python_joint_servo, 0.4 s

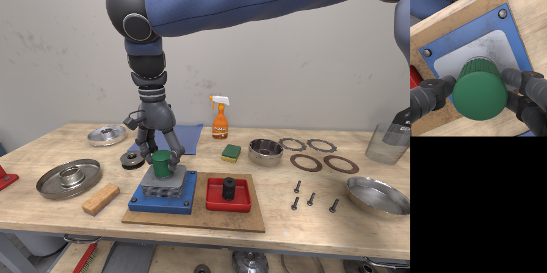R joints 131 8 -95 112 -74 37 137, 529 163 145, 0 0 -100, 49 87 0, 52, tips 0 -38 177, 15 36 178, -15 37 178. Torso joints 468. Camera 145 6 432, 88 7 -47, 8 -100 0
arm.servo_j([2.284, 0.134, -1.665, 1.951, -1.287, 0.653, 2.387])
arm.gripper.move(0.052)
arm.move_thumb(0.000, -0.038, 0.177)
arm.move_index(0.015, 0.036, 0.178)
arm.move_middle(-0.015, 0.037, 0.178)
torso.move(0.468)

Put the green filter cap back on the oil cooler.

arm.servo_j([2.305, 0.131, -1.689, 1.950, -1.257, 0.665, 2.123])
arm.gripper.move(0.065)
arm.move_thumb(0.000, -0.044, 0.177)
arm.move_index(0.015, 0.043, 0.178)
arm.move_middle(-0.015, 0.043, 0.178)
